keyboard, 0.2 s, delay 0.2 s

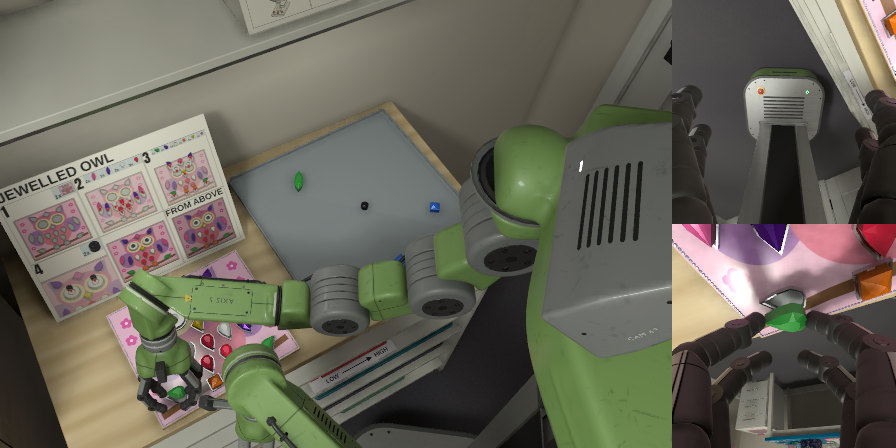R -239 1172 363, 5 93 -36, 99 0 14, 30, tips 18 -22 147, 18 25 147, -18 19 145, -18 -19 145. L -67 1089 286, 0 100 0, 11 0 99, 126, tips 18 74 147, 18 -74 147, -18 -74 147, -18 74 147. Base. Camera 1224, 4 84 54, 100 -5 0

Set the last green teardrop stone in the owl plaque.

R> f1 x15
